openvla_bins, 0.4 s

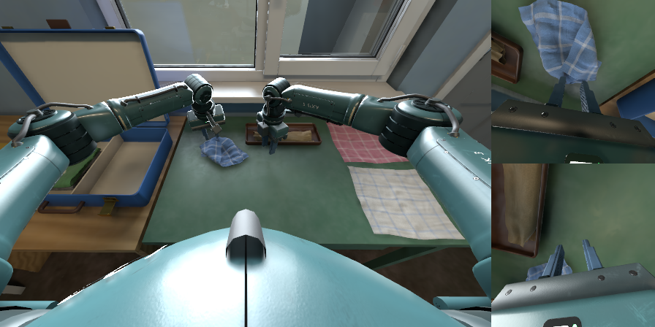R 83 -60 634, -1 63 78, 49 68 -55, 36. L -127 -107 653, -1 43 90, -96 25 -13, 28. Base. Head 0 50. Camera 1265, 0 -65 -76

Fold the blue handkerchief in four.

130 129 127 125 121 120 83 134 132 134 128 147 168 66 128 128 128 128 128
